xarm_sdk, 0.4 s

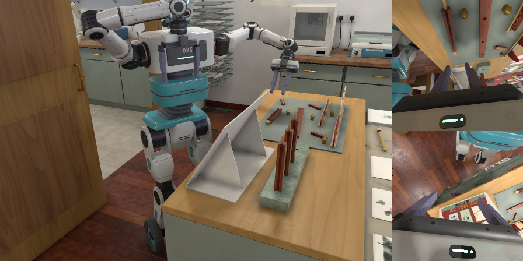R 346 -136 328, 0 0 -100, 0 100 0, 128. L 309 411 157, 34 -58 -74, 86 50 0, 46. Base. Camera 1451 -677 663, -80 43 -42, 49 87 -3
right.set_servo_cartesian([345.9, -136.3, 328.4, 179.8, 0.0, 180.0])
right.set_gripper_position(850)
left.set_servo_cartesian([309.1, 410.7, 157.3, 179.7, 42.1, 120.0])
left.set_gripper_position(305)
base.move(0.0, 0.0, 0.0)

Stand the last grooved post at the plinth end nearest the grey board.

right.set_servo_cartesian([346.3, -135.8, 328.4, 179.9, 0.0, 180.0])
left.set_servo_cartesian([297.5, 414.3, 88.5, 180.0, 41.8, 119.7])
